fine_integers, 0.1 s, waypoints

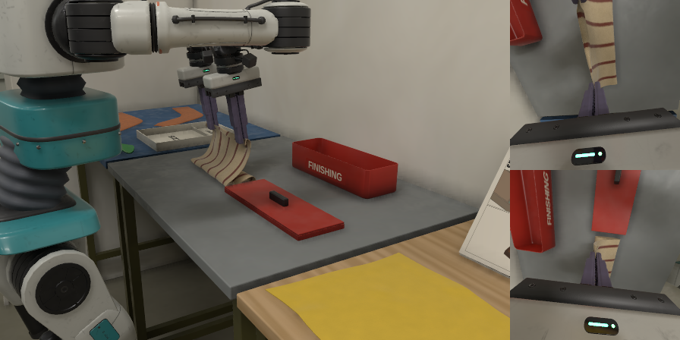R 450 -83 111, 14 -3 -99, -97 20 -14, 2. L 483 88 112, 14 -3 -99, -97 20 -14, 2. Base. Camera -275 -1026 408, 60 74 -31, 77 -63 -1
44976,-8323,11107,-19229,23621,-1714,236,48252,8814,11193,-19214,23641,-1710,224,0,0,0

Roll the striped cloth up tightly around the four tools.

53010,-10087,7727,-18883,23204,-2549,10,56327,7037,7835,-18882,23238,-2564,0,-35,11,0
